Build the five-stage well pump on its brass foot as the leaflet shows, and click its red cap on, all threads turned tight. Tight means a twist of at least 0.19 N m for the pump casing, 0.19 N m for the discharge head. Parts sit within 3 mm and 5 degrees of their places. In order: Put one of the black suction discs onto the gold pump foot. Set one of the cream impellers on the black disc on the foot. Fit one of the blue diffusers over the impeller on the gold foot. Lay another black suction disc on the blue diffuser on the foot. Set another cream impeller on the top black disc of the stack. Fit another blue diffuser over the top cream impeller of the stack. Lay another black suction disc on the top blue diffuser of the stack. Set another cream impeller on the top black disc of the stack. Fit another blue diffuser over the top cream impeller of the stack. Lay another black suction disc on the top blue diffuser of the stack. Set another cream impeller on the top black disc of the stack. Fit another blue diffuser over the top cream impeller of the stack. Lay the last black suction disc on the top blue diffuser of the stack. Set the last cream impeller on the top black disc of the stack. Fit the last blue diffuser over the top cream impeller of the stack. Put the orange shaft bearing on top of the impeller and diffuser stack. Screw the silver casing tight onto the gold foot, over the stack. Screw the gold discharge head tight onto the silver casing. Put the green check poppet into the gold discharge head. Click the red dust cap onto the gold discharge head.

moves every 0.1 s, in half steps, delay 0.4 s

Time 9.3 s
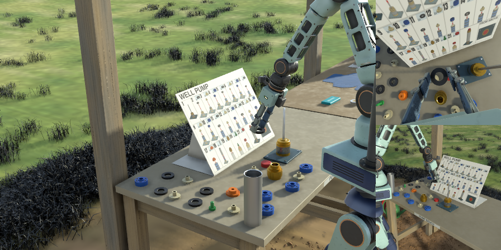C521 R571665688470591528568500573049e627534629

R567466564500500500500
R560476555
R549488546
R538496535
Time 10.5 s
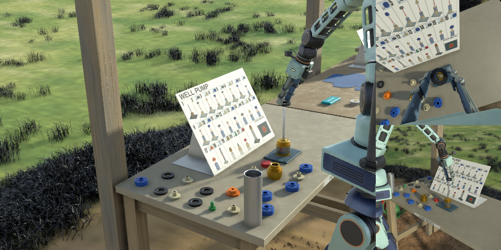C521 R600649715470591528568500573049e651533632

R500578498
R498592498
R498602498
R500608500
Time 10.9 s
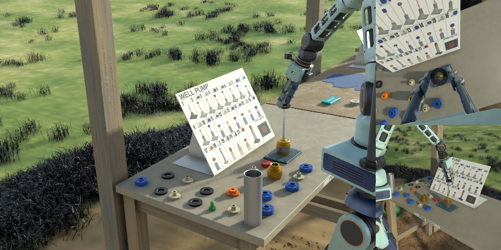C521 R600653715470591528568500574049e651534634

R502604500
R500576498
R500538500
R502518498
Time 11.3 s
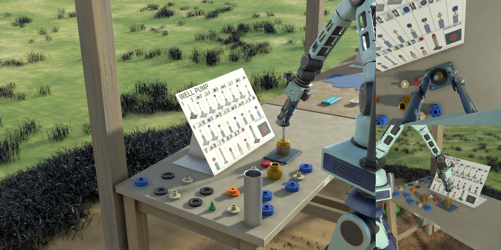C521 R600674715470591528568500574049e651542647

R500510500500500500517
R500506500
hold
hold
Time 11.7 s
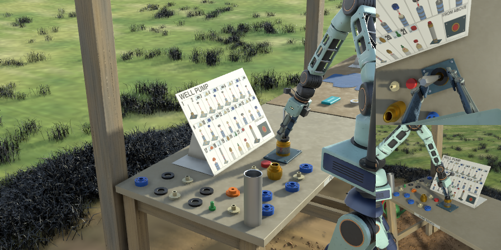C521 R600688715470591528568500574049e649551658

hold
hold
R508490485
R515482472
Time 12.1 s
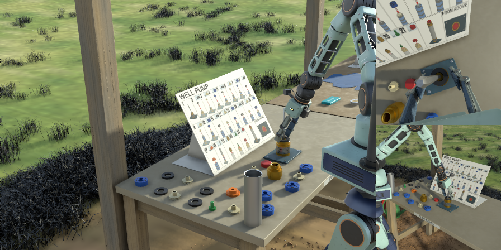C521 R600689715469591528568500574066e649552659

R510480465498504498500
R498486464495508493500
R477490455489514489500
R462492445485520486500
R452496446482522484500
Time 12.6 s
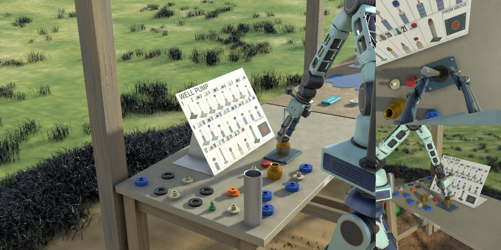C521 R601687712470591528568500574066e651549656

R449502452482524484500
R446506460480526484500
R444508459478526485500
R444510463479526488500
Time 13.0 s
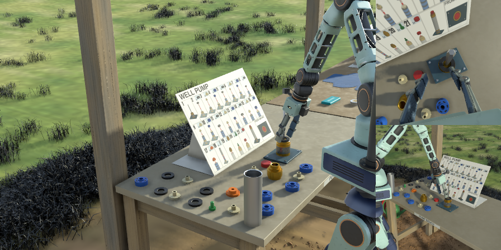C521 R596685700480595523576501565066e629543646

R446514464479524488500
R444518463477524489500
R442522463477526491500
R442526465477524493500
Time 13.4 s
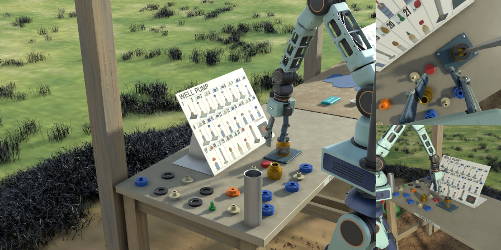C521 R586686692493599511586501550066e614545640

R442528465478522495500
R455530471484516496500
R468528478490512499500
R483518488494506499500
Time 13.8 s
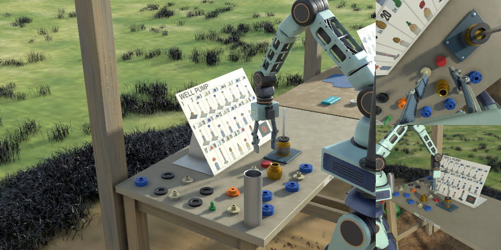C521 R574689684502600495595500532066e601553640

hold
R500500500500500502500
hold
R500504500
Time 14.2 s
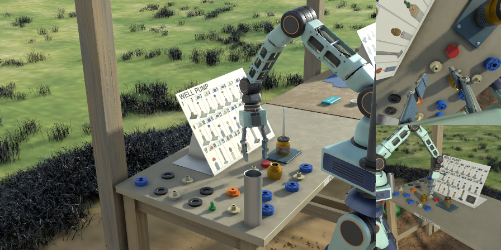C521 R563696678504598482598500520066e594561643

R500522500
R500542500
R500546500500500502500
R500538500500500502466
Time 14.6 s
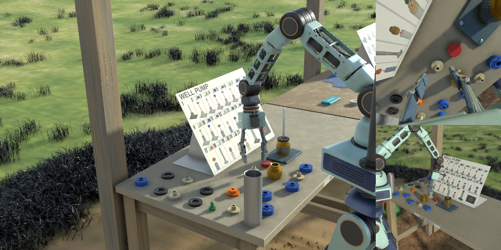C521 R563697678503598481598500519066e594562644

R500524500
R500516500
hold
hold
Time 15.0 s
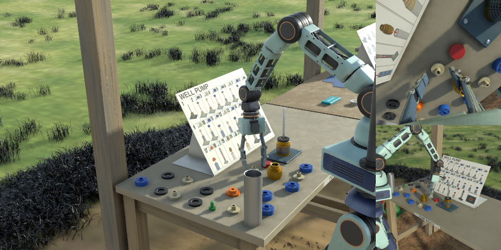C521 R563704678503598481598501519066e592567647

R506482505
R511460511
R516442516
R524436521
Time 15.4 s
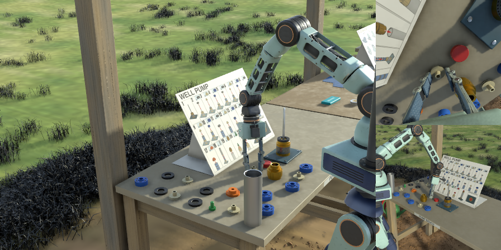C521 R563707678503598481598501519042e591569648

R529426529
R534420534
R540416539500496500500
R542418541500492500500
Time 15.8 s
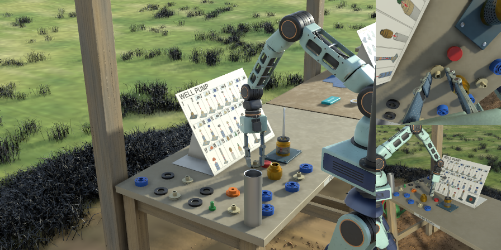C521 R565698680502598481598501519042e596562646

R545422545498488500500
R545424547498484498500
R547426548500482498500
R549430548500480500500
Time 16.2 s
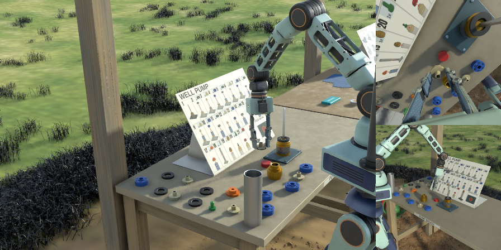C521 R572683687502598481598502520042e603555644

R552432552500480500500
R554438557500482498500
R549452550500486498500
R543466543500488500500
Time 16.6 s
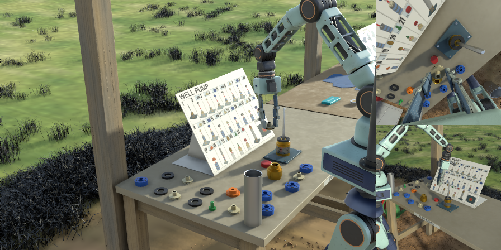C521 R583665697505598482595501531042e611549644

R538480539500490500500
R531492532500494500500
R516498518
R506500505
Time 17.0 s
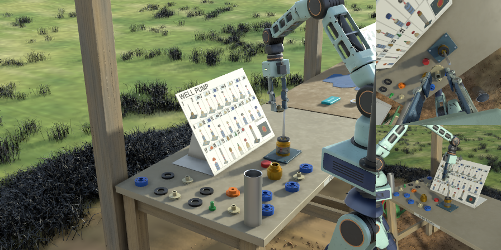C521 R595651709508598483590501544042e618548647

hold
hold
R498510500500500498500
R498520500
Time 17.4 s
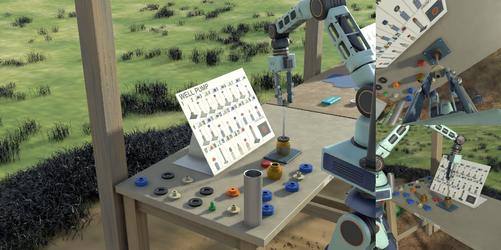C521 R600649715508598482588501547042e619549649

R498524500
R500524502
R500524500
R500524500
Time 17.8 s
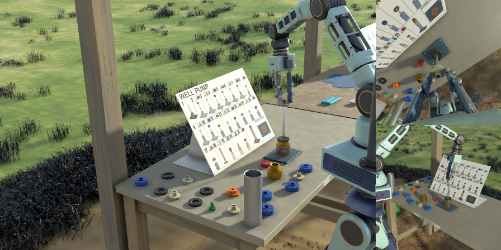C521 R600650715509598483588501547042e619549649

R500516500
hold
hold
hold
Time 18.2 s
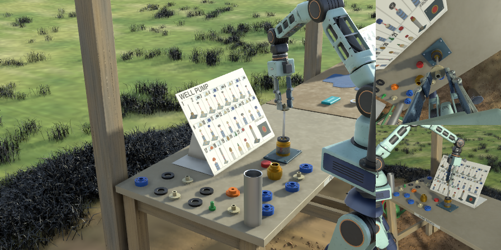C521 R600655715509598482588501547042e618551651

R500520500
R500542500
R500554500498500500500
R500558500
R500562500
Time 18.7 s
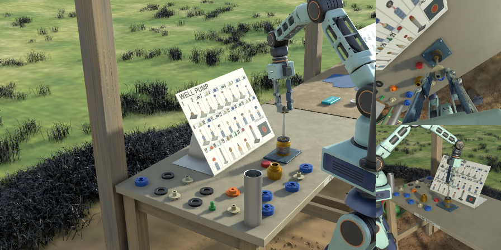C521 R600657715509598483588500547042e618552651

R500564500
R500564500
R500562500
R500550500
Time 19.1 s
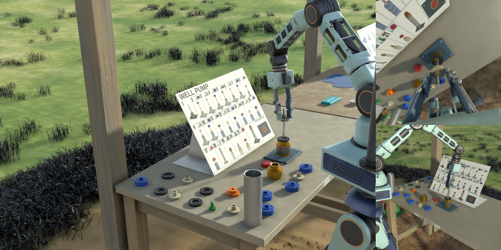C521 R600668715509598482588501547042e616556655

R500534500
R500520500
R500512500500502500500
R500506500500512500500
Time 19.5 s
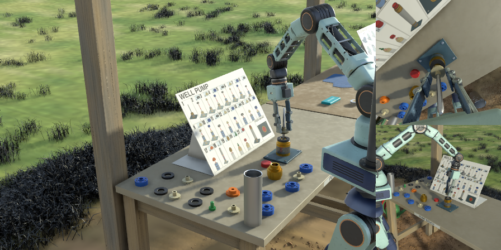C521 R600682715509598482588501547042e614563660

R500504500500522500515
R500504500500518500500
hold
hold
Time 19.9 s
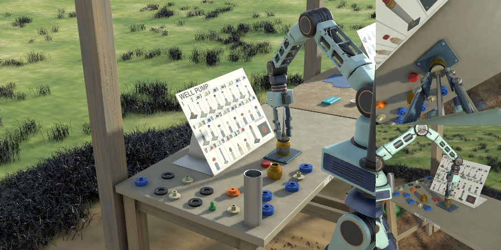C521 R600687715509598482588501547042e613565662

hold
hold
R508492479
R517484456502502500517
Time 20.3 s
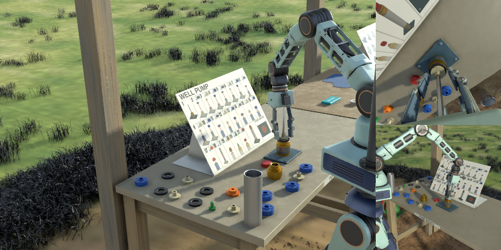C521 R600688715507598481593501537057e614566662

R525480440510510503500
R528486431516516504500
R531494427520520504500
R529502427520522504500
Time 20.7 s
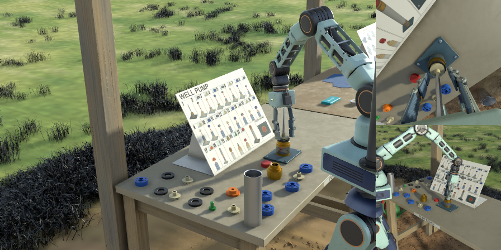C521 R601687712507598481593501537057e614564661

R531514425516518504500
R533524423510512503500
R528532435504506500500
R522536446
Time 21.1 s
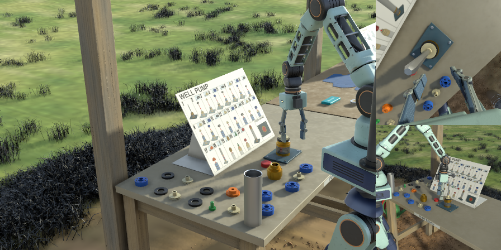C521 R607685697502600494597500525074e618549649

R515536461
R511534473
R508520485
hold
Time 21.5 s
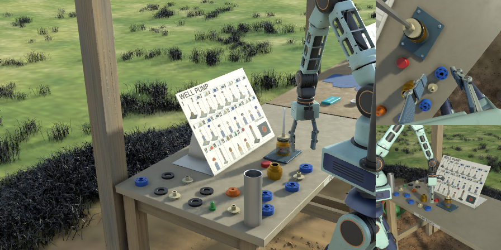C521 R613690682499600501598500517074e621543642

R500500500
hold
hold
hold
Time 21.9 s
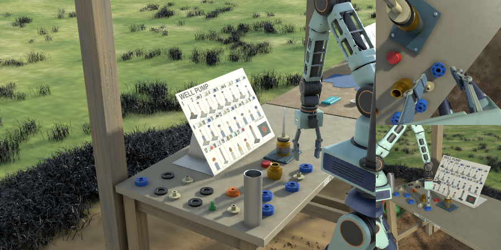C521 R615696677500600501598500517074e621545645

R500522500
R498546500
R498548502
R498536502502500502467
R500522500
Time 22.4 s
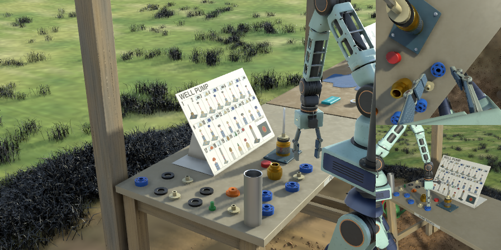C521 R615696677500600500598500517074e621545645

R500514498500500500500
hold
hold
hold
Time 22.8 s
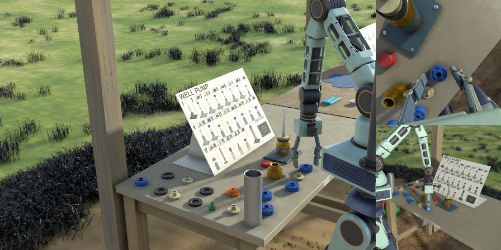C521 R615705677499600501598501517074e620552653

hold
hold
R497478508
R494456513
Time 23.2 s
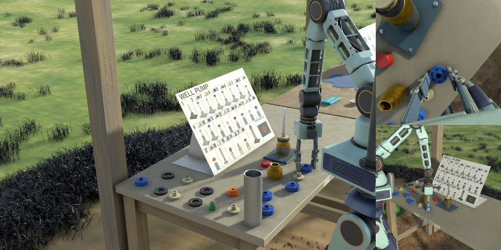C521 R615707677499600501598501517051e620553654

R494438517
R491428523500498500500
R486414531
R486406537500498500500
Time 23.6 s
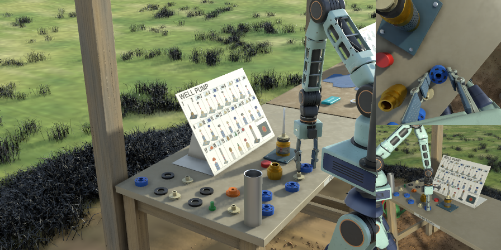C521 R614704678499600501598501517051e620550650

R483406540500498500500
R483404544500496498500
R480406548
R478412552498498500500
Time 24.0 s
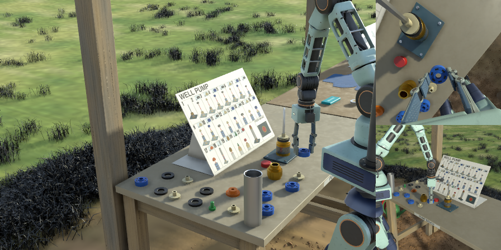C521 R613689682499600501598501518051e622542641

R475416560
R474422565500498500500
R474442565500496500500
R475460564
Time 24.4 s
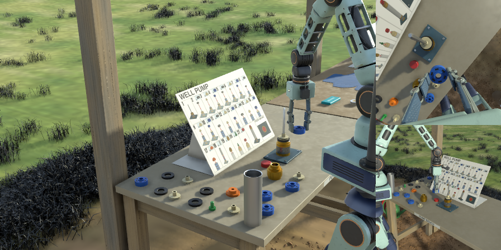C521 R608666693500600501598500520051e625536631

R477480556
R481492544
R489500525
hold
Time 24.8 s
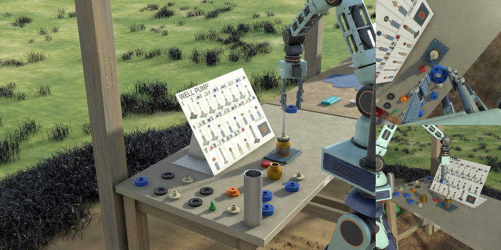C521 R604651705500600500598500522051e625537633

hold
R500500500
R500502502
R500512502
